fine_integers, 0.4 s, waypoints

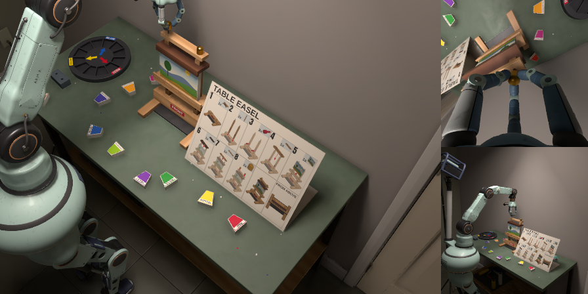R 565 -6 356, -5 -4 -100, 87 50 -6, 16, tips 0 -16 146, 13 7 146, -15 8 145. Base. Camera -181 -908 1304, 43 39 -81, 67 -74 0
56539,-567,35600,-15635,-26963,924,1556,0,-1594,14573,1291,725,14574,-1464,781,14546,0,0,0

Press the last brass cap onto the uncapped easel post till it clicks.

56591,-574,34666,-15361,-26485,1412,80,0,73,13717,-509,-575,13374,435,-619,13346,11,12,0
